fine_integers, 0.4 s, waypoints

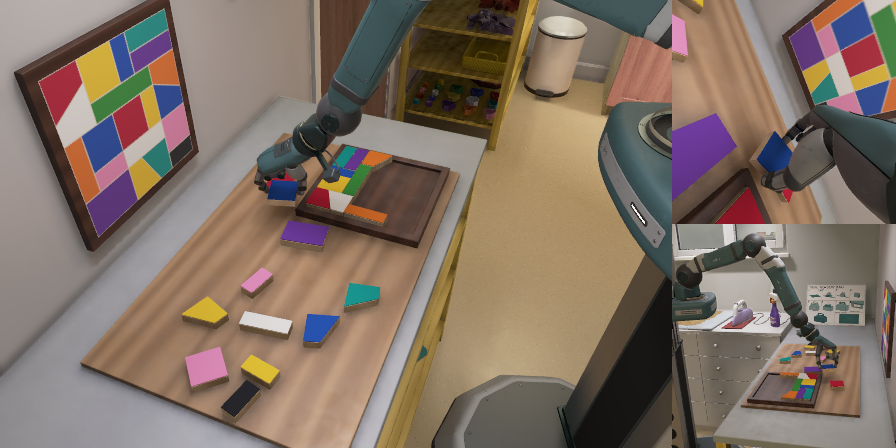R 639 -234 74, 0 -30 -95, 100 -1 1, 34, tips 15 12 125, 15 78 125, 7 45 64. Base. Camera 492 621 746, 3 -75 -66, -100 -5 0
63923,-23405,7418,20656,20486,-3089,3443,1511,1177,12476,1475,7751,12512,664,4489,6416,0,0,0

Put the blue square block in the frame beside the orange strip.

49747,-24277,7959,23740,18469,-2469,1909,1514,1887,12449,1595,7134,12429,667,4491,6406,0,0,-4
